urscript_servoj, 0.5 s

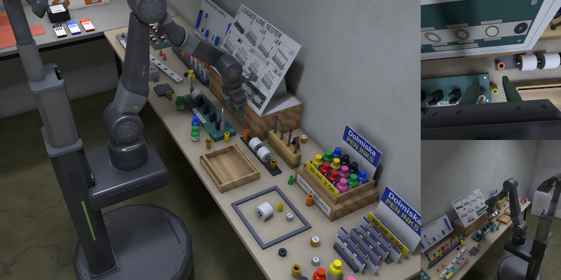R joints 2 25 102 1 42 -2, 492 -75 118, 19 1 -98, 0 -100 -1, 46. Torso joints 404. Base. Camera -170 -1174 1088, 33 68 -65, 89 -45 -1
servoj([0.0301, 0.4320, 1.7889, 0.0196, 0.7244, -0.0422])
rq_move(148)
set_torso([0.404])
set_base([0.000, 0.000, 0.0000])

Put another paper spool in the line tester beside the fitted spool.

servoj([0.2561, 0.5586, 1.6403, 0.0617, 0.7656, -0.2942])
